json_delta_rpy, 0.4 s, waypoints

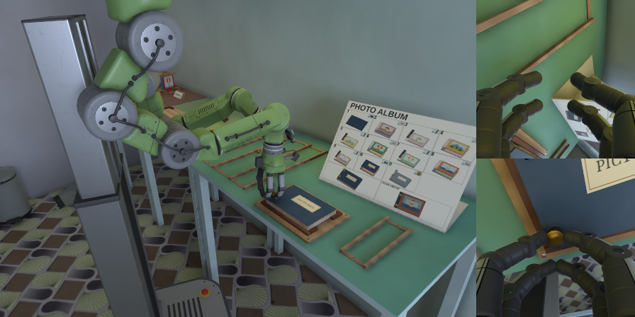R 371 -108 50, -9 0 -100, 6 -100 0, 15, tips 18 -16 146, 18 15 146, -18 6 143, -18 -6 143. L 524 107 110, 67 -14 -73, 74 -3 68, 30, tips 18 23 146, 18 -23 146, -18 -23 146, -18 23 147. Base. Camera 68 -895 611, 23 86 -46, 96 -28 -5

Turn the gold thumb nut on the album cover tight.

{"right": {"position": {"x": 3.9, "y": 11.8, "z": 0.2}, "rotation": {"roll": -0.1, "pitch": -0.2, "yaw": -41.9}, "grip": 0.00, "thumb": {"thumb_x": 0.0, "thumb_y": 8.7, "thumb_z": -2.9}, "index": {"index_x": 0.0, "index_y": -11.0, "index_z": -3.9}, "middle": {"middle_x": 0.0, "middle_y": -2.0, "middle_z": -0.9}, "ring": {"ring_x": 0.0, "ring_y": 2.1, "ring_z": -0.9}}, "left": {"position": {"x": -0.3, "y": -0.4, "z": -0.2}, "rotation": {"roll": -0.1, "pitch": 0.0, "yaw": 0.0}, "thumb": {"thumb_x": 0.0, "thumb_y": -0.6, "thumb_z": -0.2}, "index": {"index_x": 0.0, "index_y": -0.4, "index_z": 0.1}, "middle": {"middle_x": 0.0, "middle_y": -0.3, "middle_z": 0.1}, "ring": {"ring_x": 0.0, "ring_y": 0.3, "ring_z": 0.1}}, "base": {"forward": 0.2, "left": 0.1, "turn_left": 0.1}}
